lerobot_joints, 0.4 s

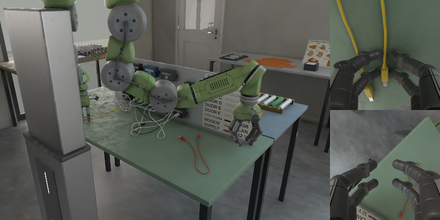R joints 48 -14 64 61 57 -144 -127, 353 -504 186, 0 0 -100, -72 70 0, 24, tips 19 -20 147, 18 20 147, -18 20 147, -18 -20 147. L joints 51 -33 72 41 29 -95 36, 293 458 15, 1 0 -100, -53 -85 0, 13, tips 18 14 146, 18 -15 146, -18 -15 146, -18 14 146. Torso joints 819. Base. Camera -513 -865 665, 70 61 -37, 65 -76 0
{"right_j1.pos": 48.5, "right_j2.pos": -14.1, "right_j3.pos": 63.8, "right_j4.pos": 61.4, "right_j5.pos": 57.3, "right_j6.pos": -144.1, "right_j7.pos": -127.1, "right_grip.pos": 19, "right_thumb_x.pos": 18.8, "right_thumb_y.pos": -19.8, "right_thumb_z.pos": 146.7, "right_index_x.pos": 18.4, "right_index_y.pos": 20.1, "right_index_z.pos": 146.8, "right_middle_x.pos": -18.4, "right_middle_y.pos": 20.2, "right_middle_z.pos": 146.6, "right_ring_x.pos": -18.4, "right_ring_y.pos": -20.3, "right_ring_z.pos": 146.6, "left_j1.pos": 51.2, "left_j2.pos": -33.3, "left_j3.pos": 72.3, "left_j4.pos": 40.6, "left_j5.pos": 29.0, "left_j6.pos": -94.9, "left_j7.pos": 35.5, "left_grip.pos": 10, "left_thumb_x.pos": 18.1, "left_thumb_y.pos": 14.3, "left_thumb_z.pos": 146.5, "left_index_x.pos": 18.4, "left_index_y.pos": -14.8, "left_index_z.pos": 146.5, "left_middle_x.pos": -18.4, "left_middle_y.pos": -14.5, "left_middle_z.pos": 146.4, "left_ring_x.pos": -18.4, "left_ring_y.pos": 14.4, "left_ring_z.pos": 146.4, "t1.pos": 819.3, "forward.pos": 0.0, "left.pos": 0.0, "turn_left.pos": 0.0}

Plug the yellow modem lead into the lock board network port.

{"right_j1.pos": 48.5, "right_j2.pos": -14.1, "right_j3.pos": 63.8, "right_j4.pos": 61.4, "right_j5.pos": 57.3, "right_j6.pos": -144.2, "right_j7.pos": -127.1, "right_grip.pos": 19, "right_thumb_x.pos": 18.9, "right_thumb_y.pos": -19.1, "right_thumb_z.pos": 146.4, "right_index_x.pos": 18.4, "right_index_y.pos": 20.7, "right_index_z.pos": 146.8, "right_middle_x.pos": -18.4, "right_middle_y.pos": 20.6, "right_middle_z.pos": 146.4, "right_ring_x.pos": -18.4, "right_ring_y.pos": -20.5, "right_ring_z.pos": 146.5, "left_j1.pos": 51.3, "left_j2.pos": -33.2, "left_j3.pos": 72.1, "left_j4.pos": 40.5, "left_j5.pos": 29.0, "left_j6.pos": -94.7, "left_j7.pos": 35.4, "left_grip.pos": 2, "left_thumb_x.pos": 18.1, "left_thumb_y.pos": 9.3, "left_thumb_z.pos": 146.5, "left_index_x.pos": 18.4, "left_index_y.pos": -9.8, "left_index_z.pos": 146.5, "left_middle_x.pos": -18.4, "left_middle_y.pos": -9.5, "left_middle_z.pos": 146.4, "left_ring_x.pos": -18.4, "left_ring_y.pos": 10.4, "left_ring_z.pos": 146.3, "t1.pos": 819.2, "forward.pos": 0.1, "left.pos": 0.0, "turn_left.pos": 0.0}
